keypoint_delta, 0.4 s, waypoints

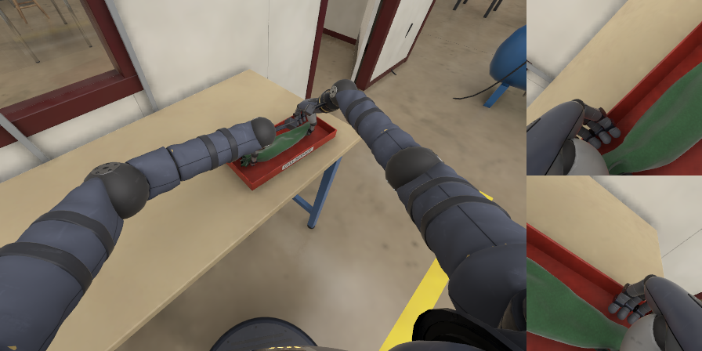R 146 561 663, -2 100 3, -56 -4 83, 44, tips 15 17 124, 21 76 126, 4 76 125, -13 76 121, -28 78 109. L -48 562 520, -2 100 3, 48 4 -87, 44, tips 15 -17 125, 21 -76 126, 4 -77 125, -13 -76 121, -28 -79 109. Base. Camera 589, 0 79 62, 100 0 0

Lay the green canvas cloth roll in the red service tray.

R500496500497500504503500496t500499500i500500500m500500500r499501501l500500500 L500498499502501498498499506t500501500i500499500m500500500r500500500l500501500 B500500500
